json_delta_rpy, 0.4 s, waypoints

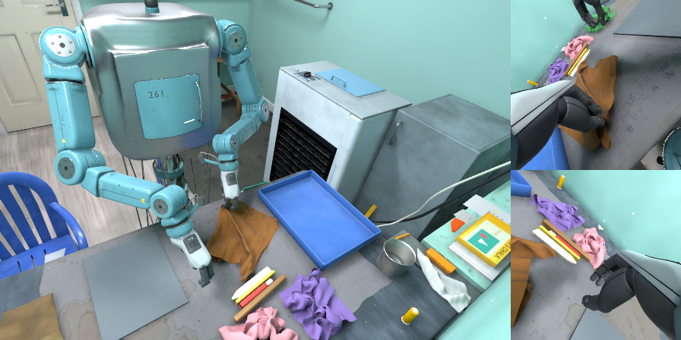R 538 -97 90, 0 0 -100, 99 14 0, 32, tips 15 23 124, 21 70 125, 4 70 125. L 321 102 53, -14 2 -99, -98 14 14, 0, tips 13 -41 124, 22 -51 126, 4 -53 124. Base. Camera 945 -253 814, -62 46 -64, 53 84 9

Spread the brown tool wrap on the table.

{"right": {"position": {"x": -0.3, "y": 0.2, "z": -0.3}, "grip": 0.34, "thumb": {"thumb_x": -0.1, "thumb_y": -0.8, "thumb_z": 0.3}, "index": {"index_x": -0.1, "index_y": 0.7, "index_z": 0.0}, "middle": {"middle_x": 0.0, "middle_y": 0.2, "middle_z": 0.3}}, "left": {"position": {"x": 4.3, "y": 5.6, "z": 8.9}, "rotation": {"roll": -0.1, "pitch": -0.7, "yaw": 0.0}, "thumb": {"thumb_x": 5.2, "thumb_y": -26.9, "thumb_z": -12.7}, "index": {"index_x": -3.7, "index_y": 21.0, "index_z": -10.1}, "middle": {"middle_x": 0.5, "middle_y": 4.1, "middle_z": -2.5}}, "base": {"forward": -0.2, "left": 0.0, "turn_left": 0.0}}
